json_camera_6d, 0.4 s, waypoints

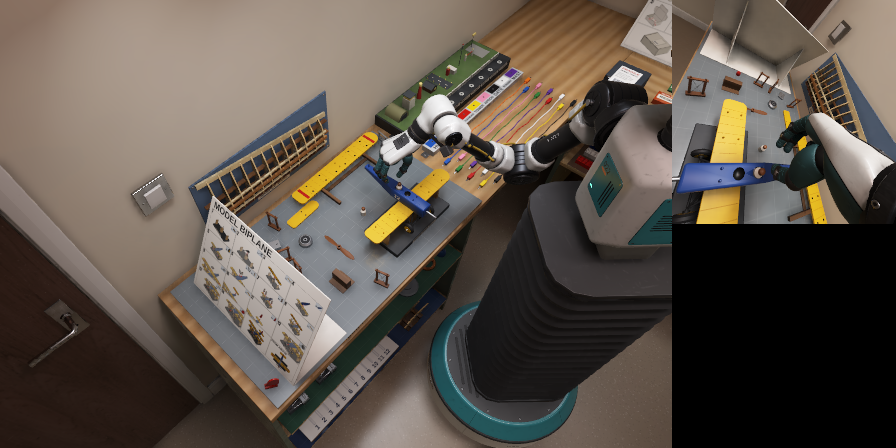R 158 -135 1338, -3 55 84, -95 24 -19, 25, tips 15 27 124, 24 66 125, 6 67 126, -10 40 66, -22 39 60. Base. Camera 2071, -4 -57 -82
{"arm": {"position": [0.158, -0.135, 1.338], "rotation": [0.303, 0.804, -0.512, -0.952, 0.238, -0.190], "gripper": 0.025, "thumb": [0.015, 0.027, 0.124], "index": [0.024, 0.066, 0.125], "middle": [0.006, 0.067, 0.126], "ring": [-0.010, 0.040, 0.066], "little": [-0.022, 0.039, 0.060]}, "base": [0.000, 0.000, 0.000]}

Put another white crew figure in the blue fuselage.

{"arm": {"position": [0.101, -0.115, 1.362], "rotation": [0.399, 0.756, -0.519, -0.916, 0.346, -0.201], "gripper": 0.025, "thumb": [0.015, 0.027, 0.124], "index": [0.024, 0.067, 0.125], "middle": [0.006, 0.067, 0.125], "ring": [-0.010, 0.040, 0.066], "little": [-0.021, 0.039, 0.060]}, "base": [0.000, 0.000, 0.000]}
